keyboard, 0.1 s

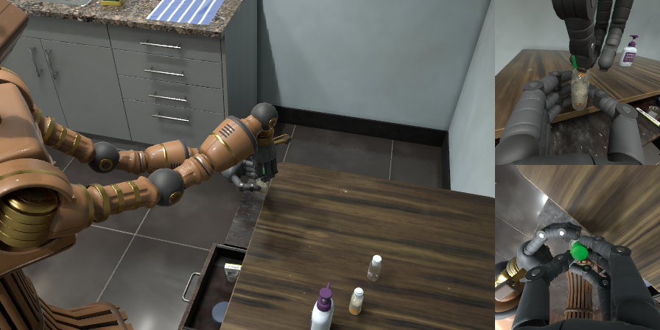R 27 1068 1145, -4 100 6, 47 8 -88, 12, tips 0 -11 143, 23 12 146, 0 19 145, -23 -7 139. L 29 1120 1154, 80 1 -60, -60 -2 -80, 19, tips 0 23 144, 23 -15 147, 0 -14 147, -23 -12 146. Camera 1931, -1 67 74, 100 1 0

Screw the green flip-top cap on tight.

R> a1 w1 e5 x12 L> x15
